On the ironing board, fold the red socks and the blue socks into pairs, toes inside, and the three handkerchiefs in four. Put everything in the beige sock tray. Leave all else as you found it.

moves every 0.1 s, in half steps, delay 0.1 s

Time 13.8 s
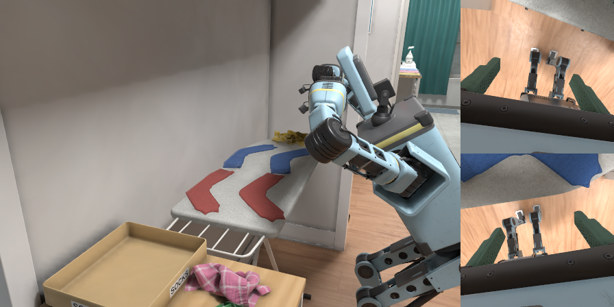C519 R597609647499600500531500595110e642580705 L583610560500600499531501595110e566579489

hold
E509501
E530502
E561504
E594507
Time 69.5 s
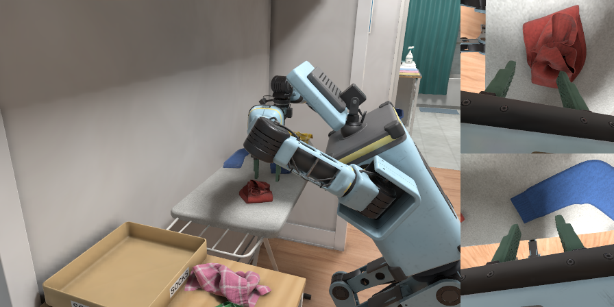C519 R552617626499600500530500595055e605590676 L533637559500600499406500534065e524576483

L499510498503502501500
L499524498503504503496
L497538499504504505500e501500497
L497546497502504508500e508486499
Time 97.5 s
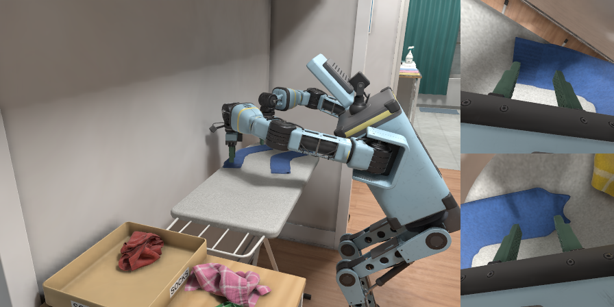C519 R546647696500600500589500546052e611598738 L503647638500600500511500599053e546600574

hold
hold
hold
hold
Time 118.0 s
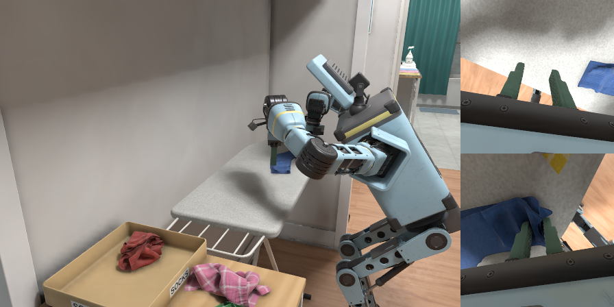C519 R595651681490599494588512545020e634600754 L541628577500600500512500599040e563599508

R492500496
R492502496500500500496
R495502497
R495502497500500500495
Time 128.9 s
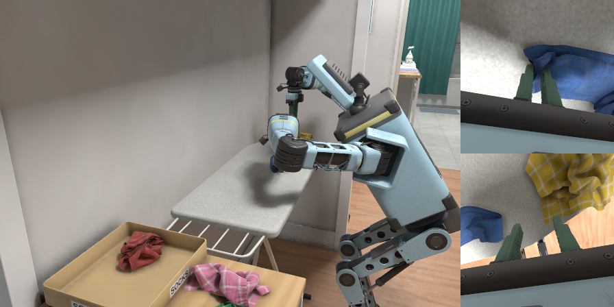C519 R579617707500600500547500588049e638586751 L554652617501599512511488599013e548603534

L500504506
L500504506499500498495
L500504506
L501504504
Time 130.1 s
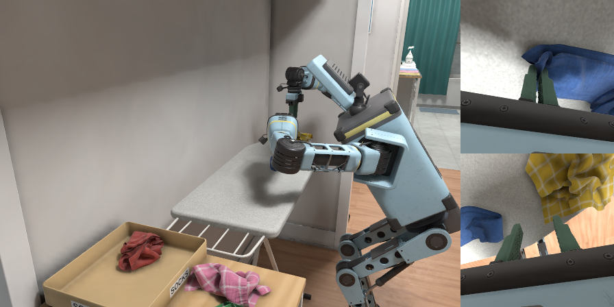C519 R579617707500600500547500588049e638587751 L554652619502599512511488599005e547606536

Le494546508
R500502506 L501502502e495540510
R501502515500498500500 L502496506e496514514
R502498525 L503492508498502501500e497496509
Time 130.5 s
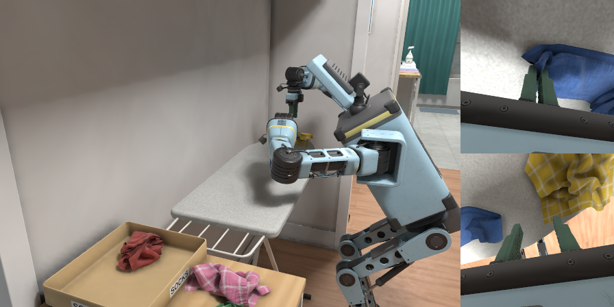C519 R579617707500600500547500588049e638586751 L554652619502599512512488599005e546615538

R503496533500498500500 L503486509
R503498541500498500500 L502482512
R504498549500496500500 L503480514500502500500
R505496558500496500500 L503478516498502501500
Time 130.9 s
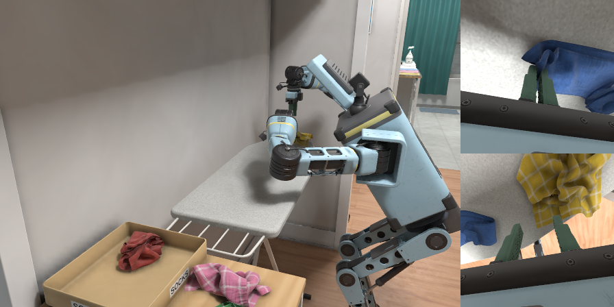C519 R579616714500600500545500589049e641587753 L555649621501599511512489599005e545613541

R505494559500496500500 L504476520498502501500
R506496561501496502500 L505474521496504501500
R505496558501494502500 L506472525494508502500
R505498553e519504506 L506470532492510501500
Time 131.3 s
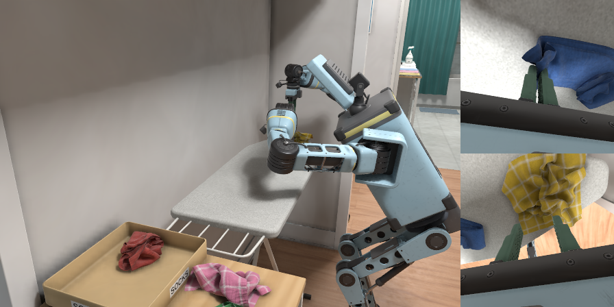C519 R581615729500600500542501591049e646591756 L556643626501600509516491598005e544610546

R505498545502498499500 L508470535490510501500e500460557
R502496537502496499500e507500502 L510472541489510504500e504456562
R501498529 L509476546487514504500
R503500520 L510482547485516505500
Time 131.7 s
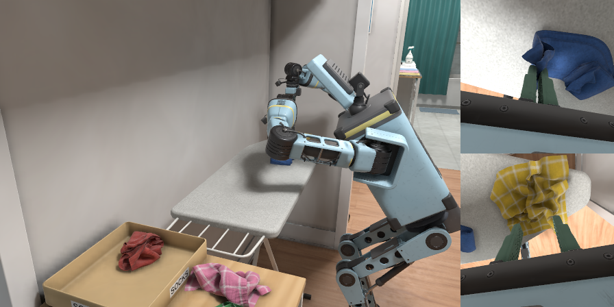C519 R581615738500600500539500592049e649592757 L558636634500600501524500597005e544602559

R501500510500500500500 L510486549483516506500
L515490550483516506500
L520498548483516506500
L524504545485518507500
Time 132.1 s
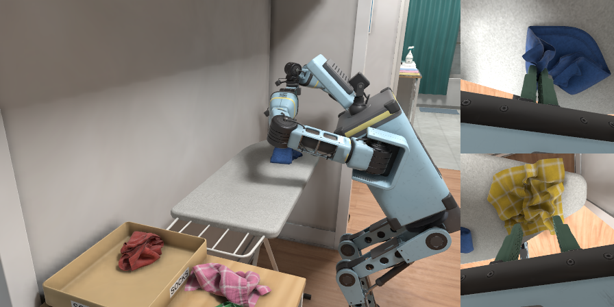C519 R582615740500600500539500592049e650592757 L561634645495599488535513593005e547597576

L527508542485516507500
L527510537487514506500
L524512534489514506500
L521516531489512506500
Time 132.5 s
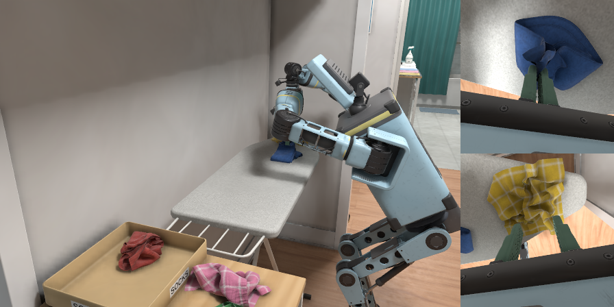C519 R582615740500600500539500592049e650592757 L566635653489597479544523587005e552595591

L517518526491510505500
L516518522495508504500
L512518517497504503500
L509516514497504503500
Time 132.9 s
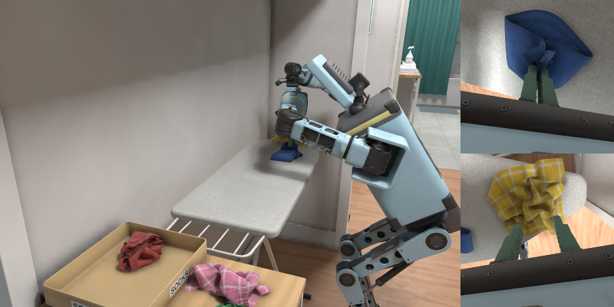C519 R582615740500600500539500592049e650592757 L570639659484595474549531581005e557596600

L508516512e510500518
L508514510498502501500
L505512509498502501500
L504510507498502501500
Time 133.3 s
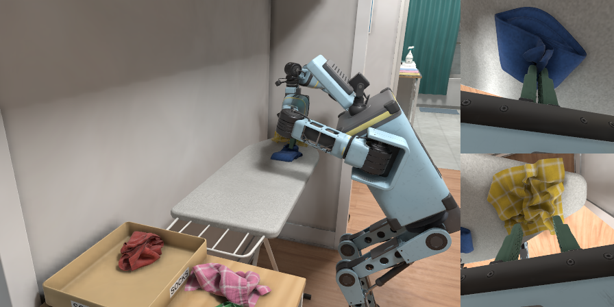C519 R582615740500600500539500592049e650592757 L572643662482594472551533580005e559596604

hold
L500502500
hold
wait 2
L501500502502502499519
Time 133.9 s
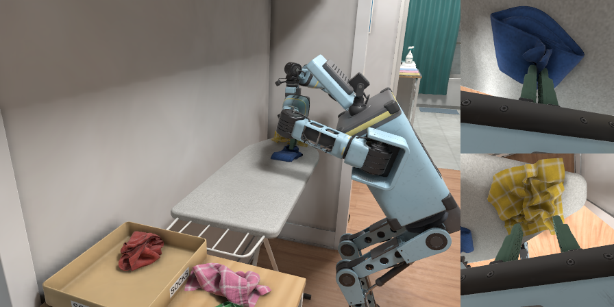C519 R582615740500600500539500592049e650592757 L572644663481594472551534579005e559597605

L502500506503502497500
L504500505504500494500e498494494
L506500506510500492500e497486491
L508500512514502491500e494484483
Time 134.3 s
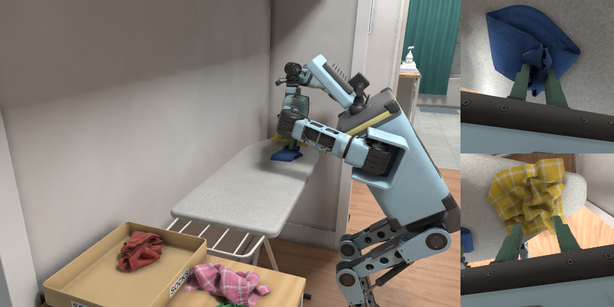C519 R582614740500600500539500592049e650592757 L573644664484595475552530580024e559597604

L513504519517504488500e495486485
L517504526521506487500e494486483
L520506527523508486500e490500484
L520508527520510485500
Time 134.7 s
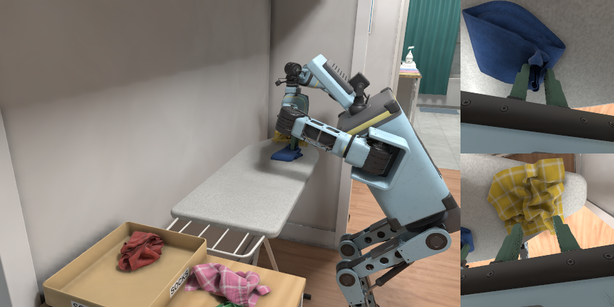C519 R582615740500600500539500592049e650592757 L575644667491599487556516581024e558593601

L520508527518510485500
L518506528517508488500
L518502528513508489500
L517490524508510493500
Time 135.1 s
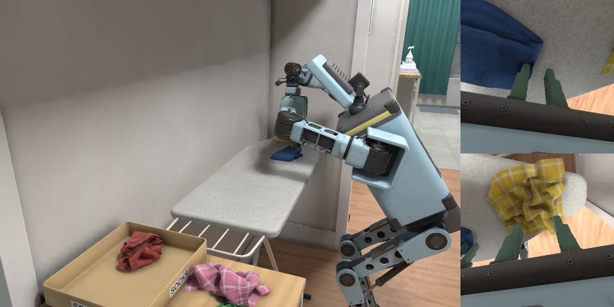C519 R582615740500600500539500592049e650592757 L580646674502600503563497577024e556597600

L511478515501508497521
L502462499495506504500
L490456484489506510536
L480464473486506515500
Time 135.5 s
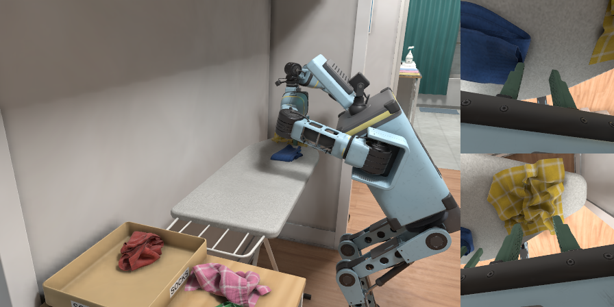C519 R582615740500600500539500592049e650592757 L582641677503600503567495574040e557596602

L476478466484504516500
L479494463485504513500
L484504465487504513500e501482489
L490506478
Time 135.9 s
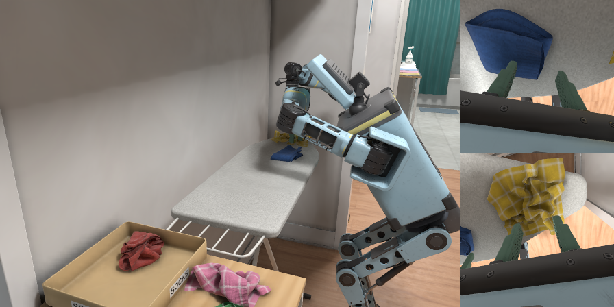C519 R582615740500600500539500592049e650592757 L577636669491599491570512570062e559591601

hold
L500500500498500501500
hold
hold
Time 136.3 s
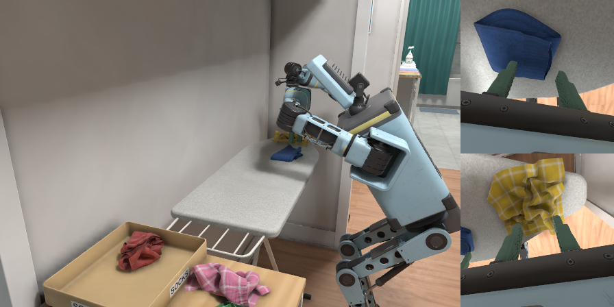C519 R582615740500600500539500592049e650592757 L576637667489599489570516570062e559589600

hold
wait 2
L492510507497500503497
L485518511496500506500
L490514508495500504500e499528515
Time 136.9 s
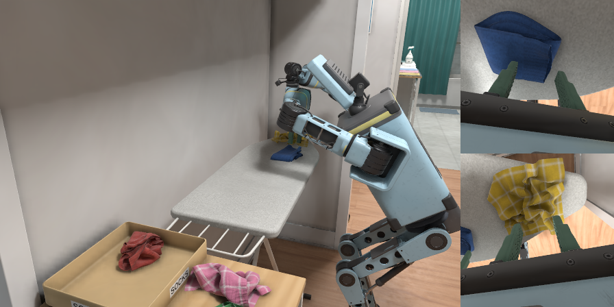C519 R582614740500600500539500592049e650592757 L575638668487598487570518569059e559589601

Le493540511
Le493544511
Le493548511
L499508503499500503496e497536509
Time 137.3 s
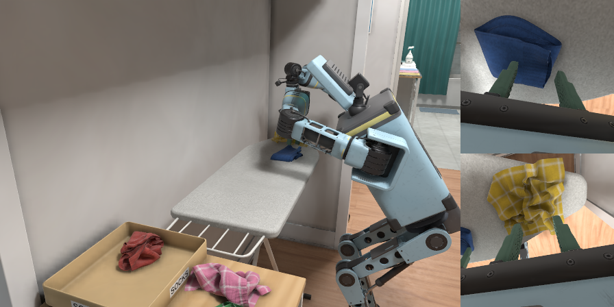C519 R582615740500600500539500592049e650593757 L574639668486598486570520569059e559597604

L492530509496500506500e503522516
L491544510492500509500e508522518
L496540508e506510511
L499526504
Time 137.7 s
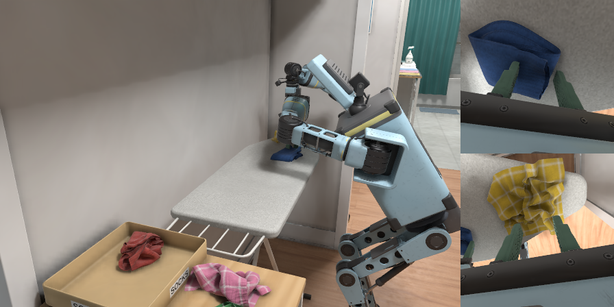C519 R582615740500600500539500592049e650592757 L573646670482597482569526568055e559604607

L500512500
hold
hold
hold
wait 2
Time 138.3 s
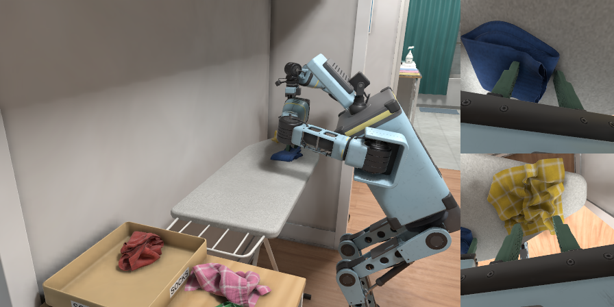C519 R582615740500600500539500592049e650592757 L573648670482597482569526568055e559604607

L498502501
L497504499
L499506498
L499506498
L500506500
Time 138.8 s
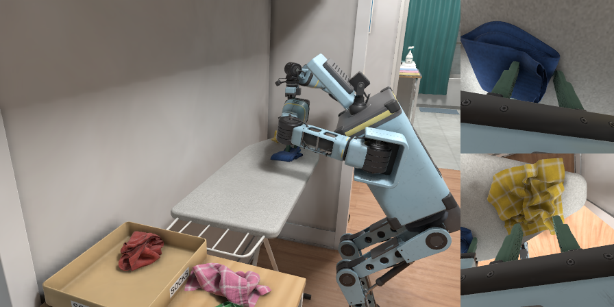C519 R582615740500600500539500592049e650592757 L573649670482597482569526568055e559605607

L500506500
L499506498
hold
L497504499
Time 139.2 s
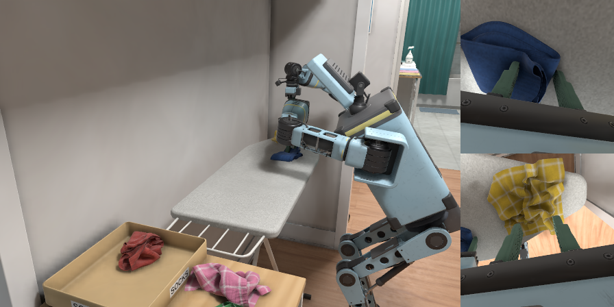C519 R582615740500600500539500592049e650592757 L573650670482597482569526568055e559605607

hold
L500506500
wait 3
L498504501500500500494
L497506499
L496504495498498501492
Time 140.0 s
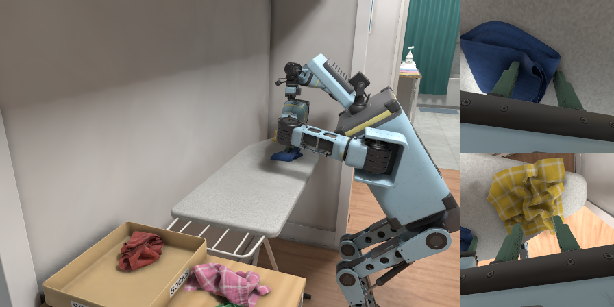C519 R582615740500600500539500592049e650592757 L573650670482597482569525568050e559605607

L496504495
L494502496500500500493
L494504496
L496504495502500499492
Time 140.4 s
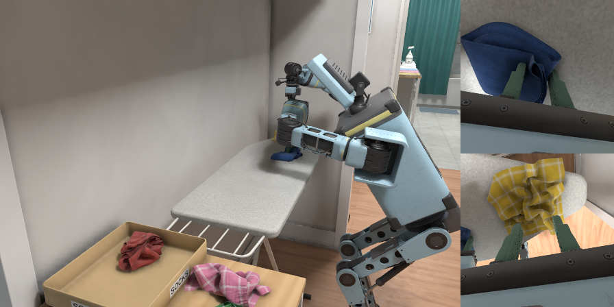C519 R582615740500600500539500592049e650592757 L571650669482597481568526569035e558606606

L496504495
L497504497499500498492
L494504496
L496506495502500499492
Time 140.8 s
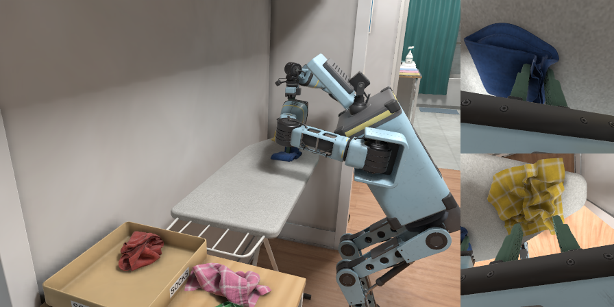C519 R582614740500600500539500592049e650592757 L571650668482597481568526569022e557606605

L496504495
L496504495500502500492
L494506496
L494506496499500498494
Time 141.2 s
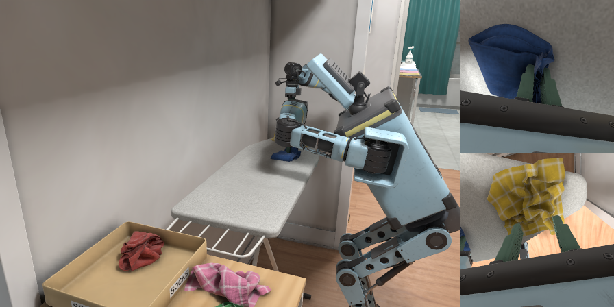C519 R582615740500600500539500592049e650592757 L570650667481597482568526568011e557605604

L494504494499498498494
L493504492500500500495
L496504493500500500495
L497504497500500500495
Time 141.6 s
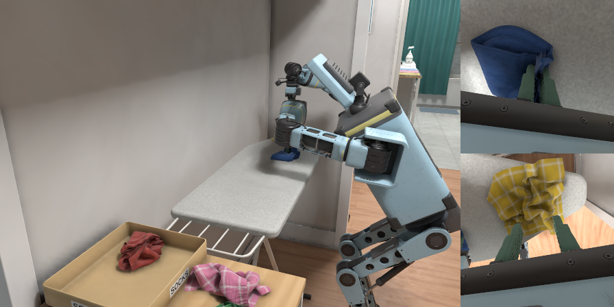C519 R582615740500600500539500592049e650592757 L569650666482597482568526568009e556606603

hold
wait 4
L497492497
Re500500500 L494482494501498497500e497478491
L493478492e496472487
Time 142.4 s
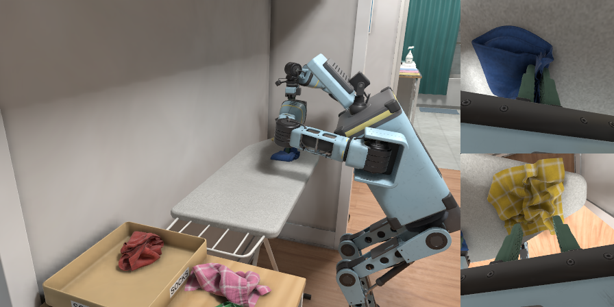C519 R582615740500600500539500592049e650592757 L569649666482597482568526568009e556605603

Re500500500 L494476494501498497500e498470488
L494472494e501462485
L493470492503500497500e501458483
L490468489503498497500e501456477
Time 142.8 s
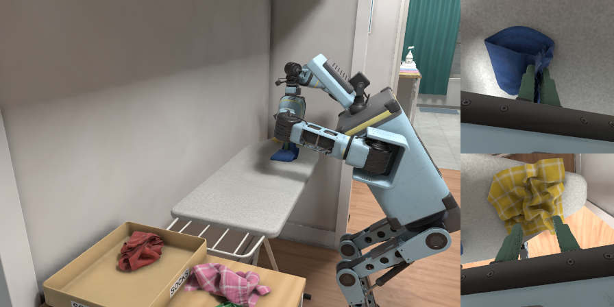C519 R582615740500600500539500592049e650592757 L567644664484597483568524570009e556598600

L489464487503498497500e502454476
L486462484501498497500e504454475
L483458480501496497500e505452471
L478454474502494499500
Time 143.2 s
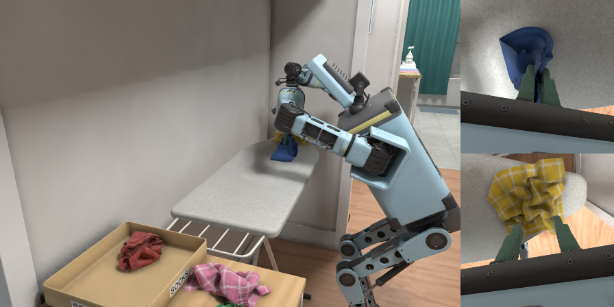C519 R582615740500600500539500592049e650592757 L565637662486598485568521571009e556588594

L475452468502494499500
L473454463503496497500
L469456458503494497500
L467466452501494497500
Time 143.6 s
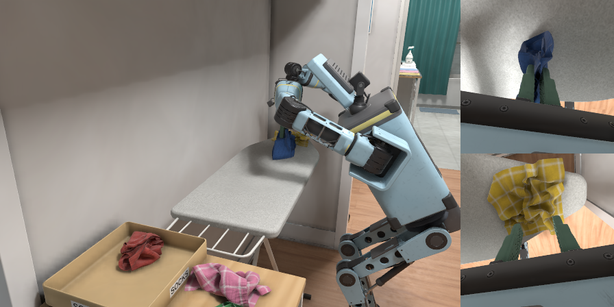C519 R582615740500600500539500592049e650592757 L559626654488598486565518574009e555582586

L465476446500494500500e489492449
L461484441500494500500e489494442
L459486436500492500500e490496438
L459486427500492500500e490500432
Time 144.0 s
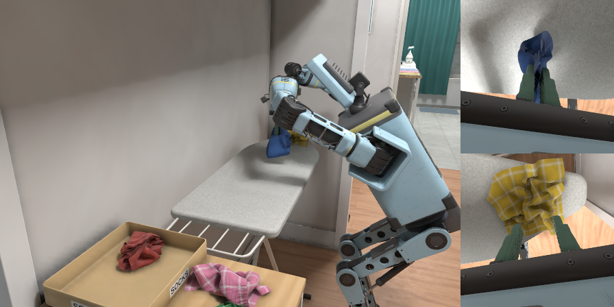C519 R582615740500600500539500592049e650592757 L551620643489599486561517577009e553580575

L457486422500494500500e492502427
L455488418500494500500e496504425
L452490415498492501500
L452490413498492501500
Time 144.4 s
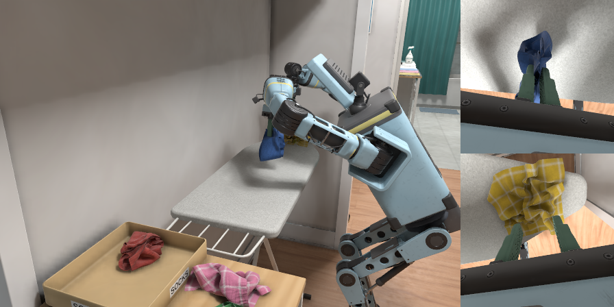C519 R582615740500600500539500592049e650592757 L542617626490599486557517580009e551581558

L454490412500492500500
L454494414500492500500
L453496417500492500500e511508437
L456496420498492501500
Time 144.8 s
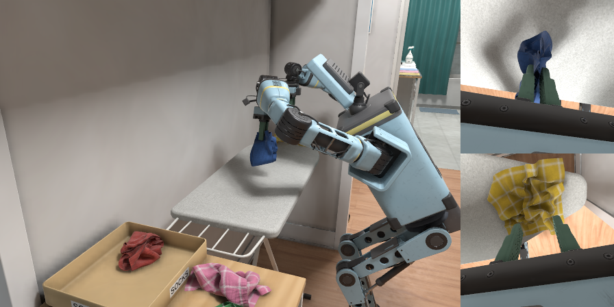C519 R582614740500600500539500592049e650592757 L531615606491599485553517583009e551584542

L457496422498494501500
L457500428500494500500
L461500433
L462500437500496500500e513506464
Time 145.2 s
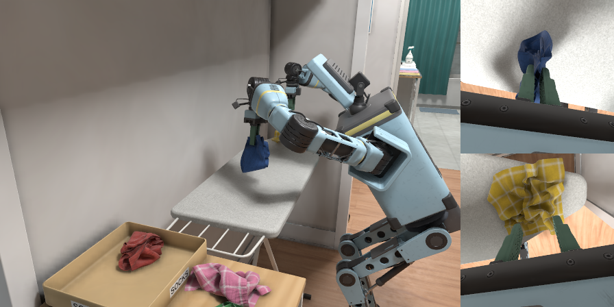C519 R582615740500600500539500592049e650592757 L521615589492598485548517586009e554587530

L463500441e514502468
L466498444499496503500
L470500449
L471500453500496500500
